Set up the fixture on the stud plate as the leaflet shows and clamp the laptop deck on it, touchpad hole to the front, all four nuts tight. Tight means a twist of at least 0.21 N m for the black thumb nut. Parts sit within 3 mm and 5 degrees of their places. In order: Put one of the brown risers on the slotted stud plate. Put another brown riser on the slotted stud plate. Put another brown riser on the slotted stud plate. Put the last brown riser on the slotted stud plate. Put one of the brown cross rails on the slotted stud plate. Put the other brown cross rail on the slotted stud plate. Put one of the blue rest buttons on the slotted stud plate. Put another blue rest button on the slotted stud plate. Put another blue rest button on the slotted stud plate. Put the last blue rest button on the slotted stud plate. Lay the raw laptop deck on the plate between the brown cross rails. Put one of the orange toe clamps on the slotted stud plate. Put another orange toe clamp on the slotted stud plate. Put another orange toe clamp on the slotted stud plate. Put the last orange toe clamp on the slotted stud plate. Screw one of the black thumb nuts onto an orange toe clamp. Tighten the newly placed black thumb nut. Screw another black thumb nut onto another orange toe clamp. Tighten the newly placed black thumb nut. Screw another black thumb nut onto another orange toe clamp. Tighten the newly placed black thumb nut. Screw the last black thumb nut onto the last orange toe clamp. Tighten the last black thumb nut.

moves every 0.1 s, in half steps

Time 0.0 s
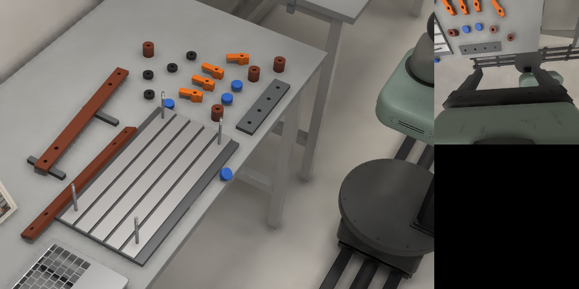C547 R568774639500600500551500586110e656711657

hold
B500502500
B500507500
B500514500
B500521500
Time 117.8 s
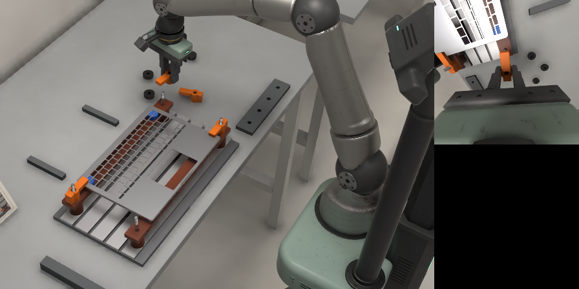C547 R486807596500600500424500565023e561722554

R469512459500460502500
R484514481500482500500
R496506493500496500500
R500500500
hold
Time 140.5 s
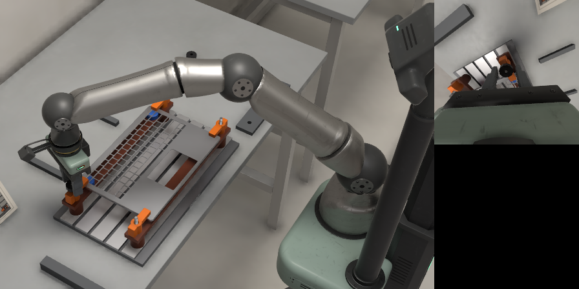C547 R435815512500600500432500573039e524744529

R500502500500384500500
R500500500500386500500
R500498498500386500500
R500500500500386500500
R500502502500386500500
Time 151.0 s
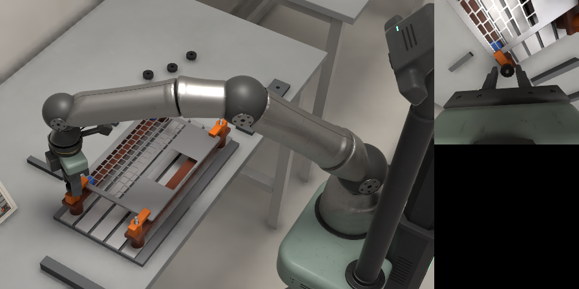C547 R435816512500600500554500416039e525744511

R500500500500426500500
R500500500500394500500
R500500500500386500500
R500500500500386500500
R500500500500386500500
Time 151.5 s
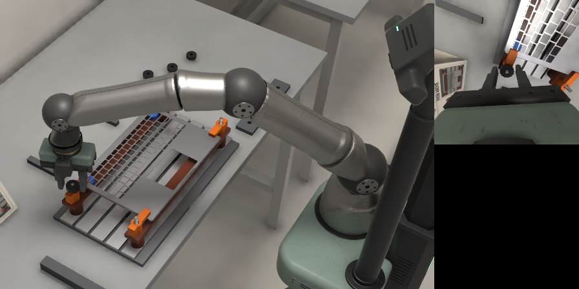C547 R435816512500600500600500501039e525743516

R500500500500386500500
R500500500500386500500
R500500500500384500500
R500500500500384500500
R500500500500386500500
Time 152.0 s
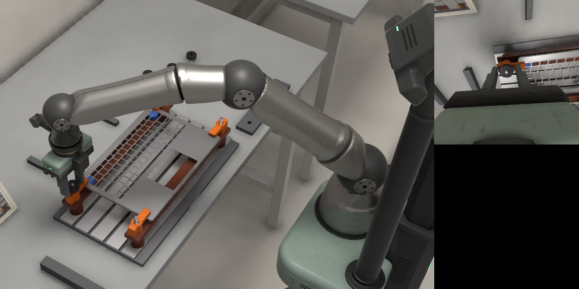C547 R435816512500600500544500590039e524743522

R500502500500386500500
R502502500500386500500
R502500500500386498500
R500498500500386498500
R499500498500386500500
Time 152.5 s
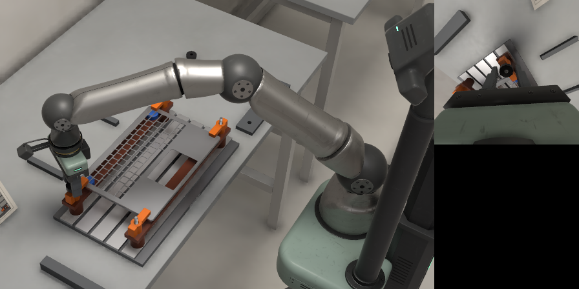C547 R435816512500600500440500580039e523745528

R500500500500386502500
R500500500500384500500e495508530
R500500500500384500500
R500500500500386500500
R500500500500386500500
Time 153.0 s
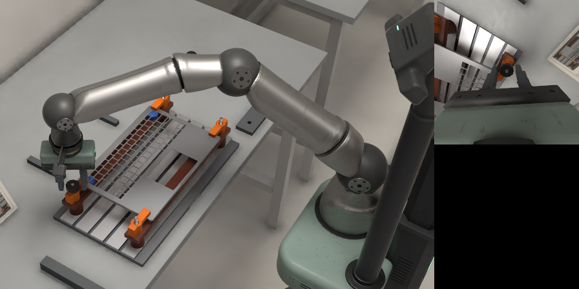C547 R436816512500600500402500482039e522747535

R500502500500386500500
R500500500500386500500
R500500500500386500500
R500502500500412500485
R500500500500458500500
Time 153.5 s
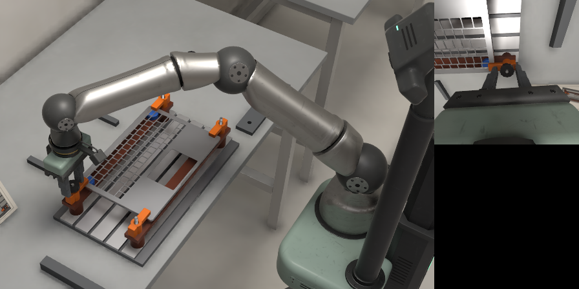C547 R435816512500600500457500410029e521749540

hold
hold
R500498500500528500500
R500500500500574500492
R500500500500606500500
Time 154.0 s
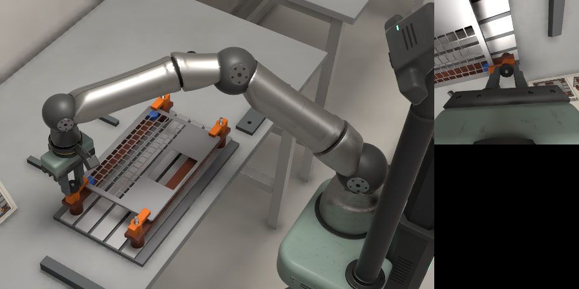C547 R435816512500600500428500431029e521749539

R500500500500614500500
R500500500500614500500
R500500500500614500500
R500500500500614500500
R500500500500616500500
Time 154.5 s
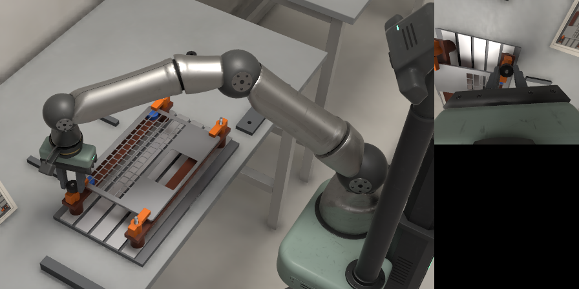C547 R436816512500600500406500533029e523746533

R500500500500616500500
R500500500500614500500e502496486
R500500502500614500500
R498500501500614498500
R498500501500614498500
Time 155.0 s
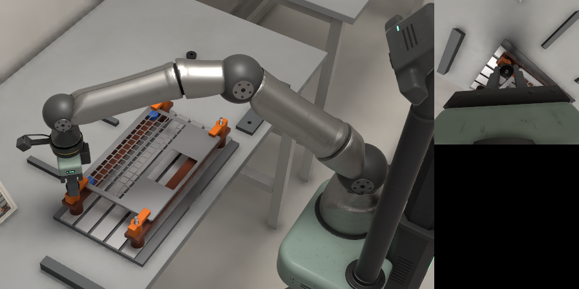C547 R436816512500600500487500599029e524744527

R498500501500616500500
R498500501501616502500
R498500501502614500500
R500500502500614500500
R500500502500614500500
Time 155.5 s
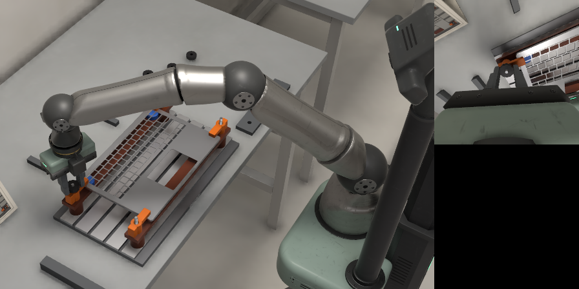C547 R436816512500600499583500556029e524743521

R500500502502616500500
R500500502502616500500
R500500502500614500500
R500500502500614500500
R500500502500614500500
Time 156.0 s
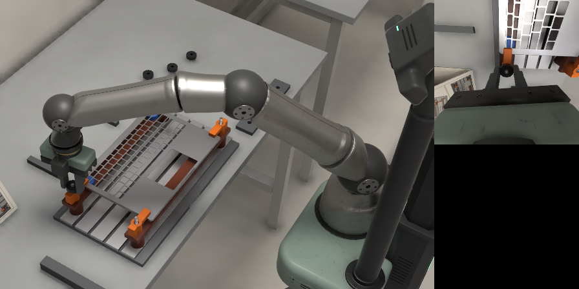C547 R436816512500600500587500451029e525743515

R500500502500614500500
R500500502500588498500
R500500502500542498500
hold
hold
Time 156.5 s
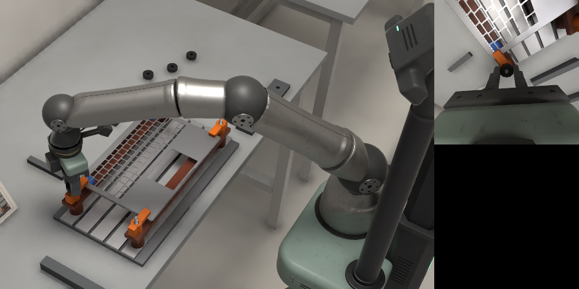C547 R435816512500600500552500414029e525744511

R500500502500500500510
hold
hold
hold
R500500498500490500500
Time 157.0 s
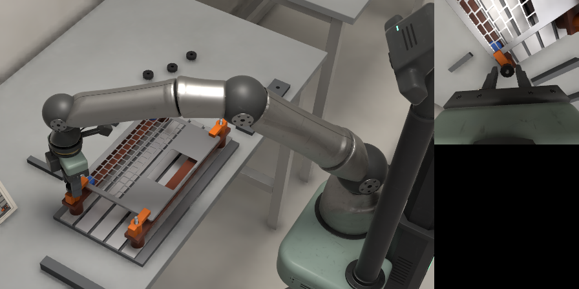C547 R435816512500600500552500415039e525744511

R500500500500450500500
R500500500500408500500
R500498500500390500500
R500498500500386500500
R500500500500384500500
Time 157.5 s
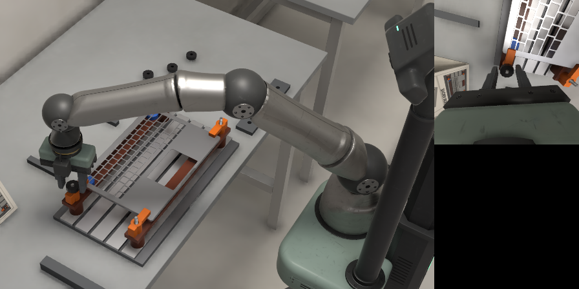C547 R435816512500600500599500489039e525743515

R500502500500384500500
R500500500500386500500
R500500500500386500500
R500500500500386500500
R500500500500386500500
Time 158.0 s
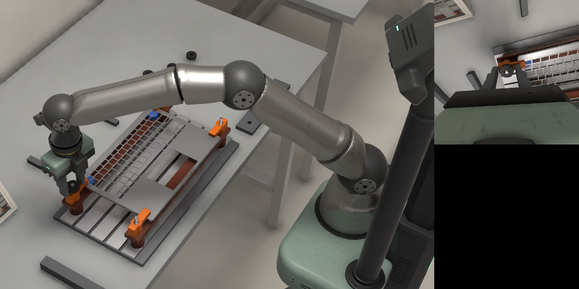C547 R435816512500600500554500584039e524743521

R502500500500384500500
R502500500500384500500
R500500500500386500500
R500502500500386500500
R500500502500386500500
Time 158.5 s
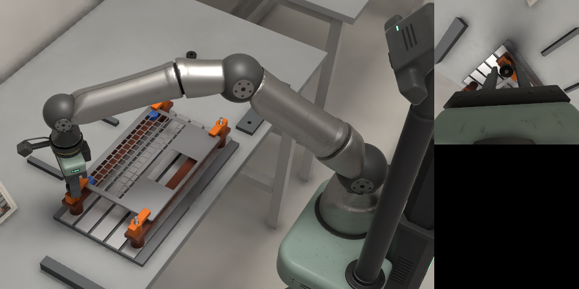C547 R436816512500600500449500586039e524744528

R500500500500386500500
R500500500500386500500
R500500500502386500500
R500500500502384500500e495512528
R500500500500384500500
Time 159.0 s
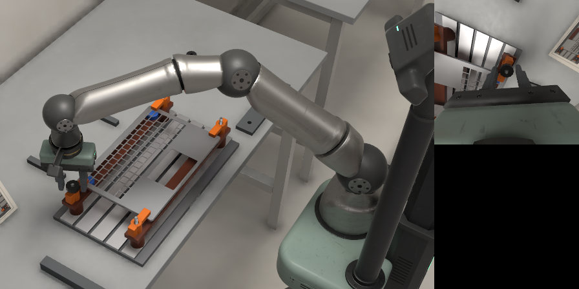C547 R436816512500600500400500493039e523746534

R500500502500386500500
R500500500500386500500
R500500500500386500500
R500502500500394500485
R500500500500434500500
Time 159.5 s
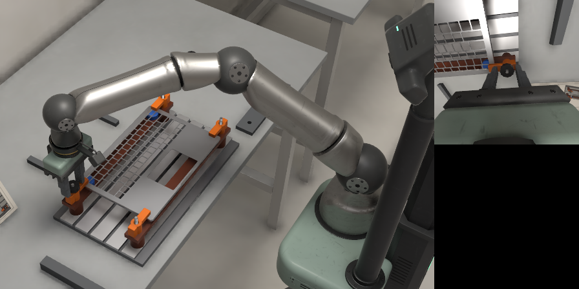C547 R436816512500600500454500411029e521750540

R498500500500478500500
hold
R500500502500508500500
R500500502500548500492
R500500502500590500500
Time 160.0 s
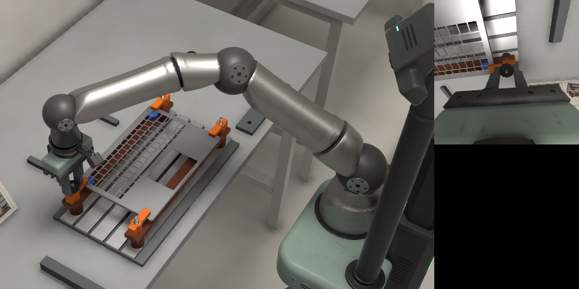C547 R436816512500600500438500422029e521749539

R500500502500608500500
R500500502500610500500
R500500502500610500500
R500500502500608500500
R500500502500608500500
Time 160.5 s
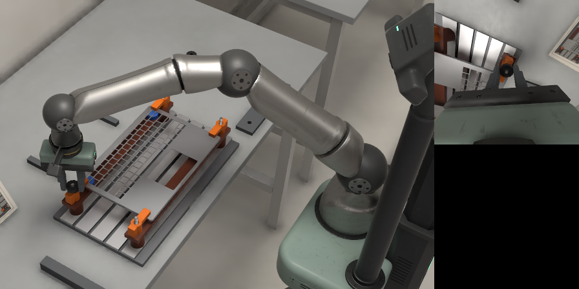C547 R436817512500600499401500514029e523746534

R500500502500610500500
R500500502500610500500
R500500502500608498500
R500500502500608498500
R500500502500608500500
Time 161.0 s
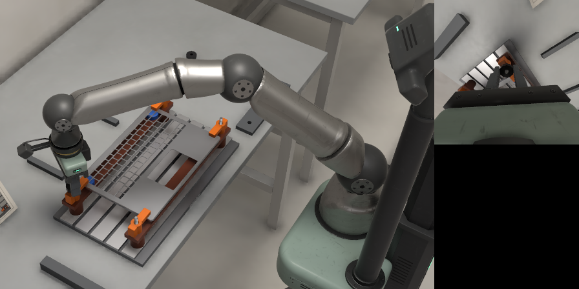C547 R436817512500600500454500589029e524744528

R500500502500608500500
R500500502500610500500
R500500502500610500500
R500500502500608500500
R500500502500608500500e500500485
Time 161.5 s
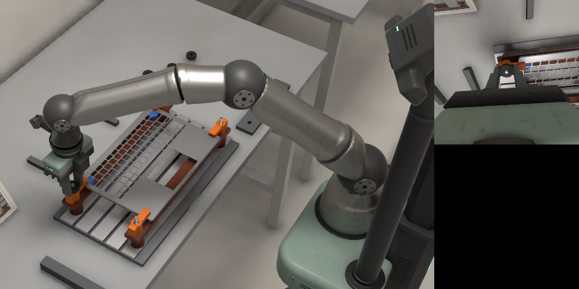C547 R436817512500600500553500585029e525743522

R500500502500608500500
R500500502500608500500
R500500502500608500500
R500500502500608500500
R500500502500608498500
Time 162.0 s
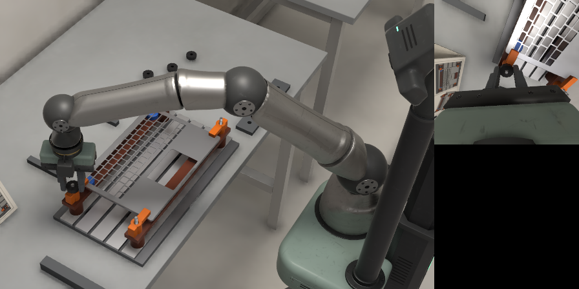C547 R436817512500600500599500487029e525743517

R500500502500600498500
R500500502500590500500
R500500500500578500500
R498500500500564500500
R498500500502552500500
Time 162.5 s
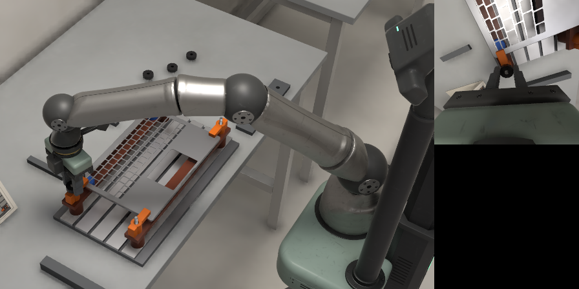C547 R436817512500600500568499427028e525744512

R498500500502544500500
R498500501500528500500
hold
hold
R500500502500502500517
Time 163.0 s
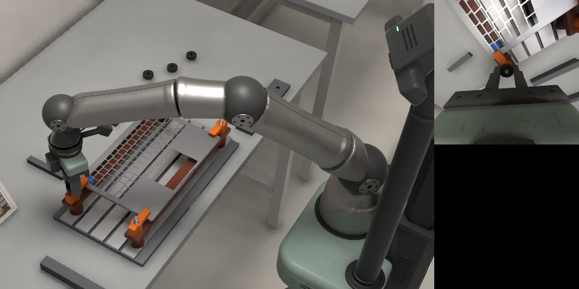C547 R436817512500600500552500415029e525744511

hold
hold
hold
R500498498
R500484500
R500468506500494502500
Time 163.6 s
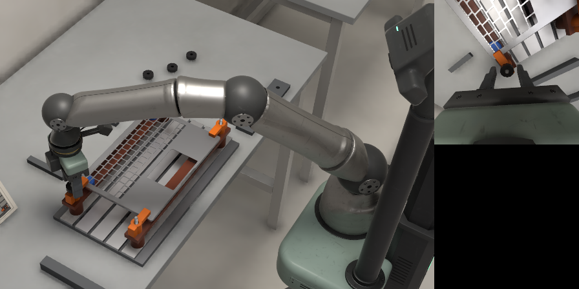C547 R436815512500600500551500414046e525744511

R510460535500474502500
R520462569500452500500
R526484602500434498500
R532512618500422500500
R534524626500416500500
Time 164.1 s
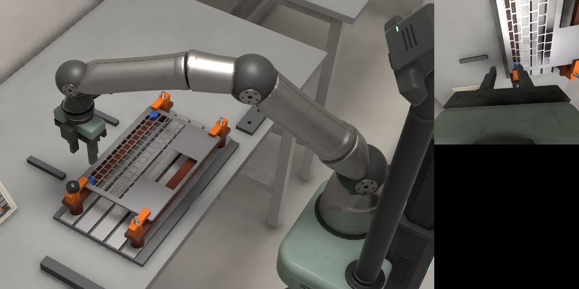C547 R440809529500600500582500442046e530737523

R534524626500414500500
R532526626500414500500
R532524626500414500500
R534524624500414500500
R532526624502416500500
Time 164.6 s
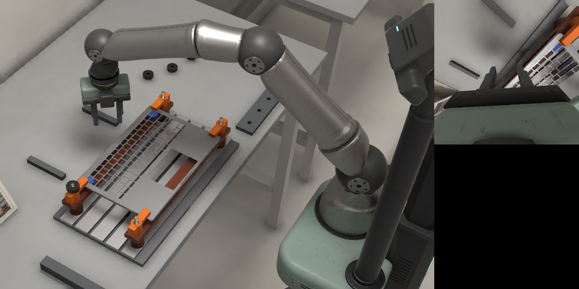C547 R450817568500600500596500529046e534736542

R534526626500416500500
R532526626500414500500
R532526626500414500500
R532524624502414500500
R534526626502414500500
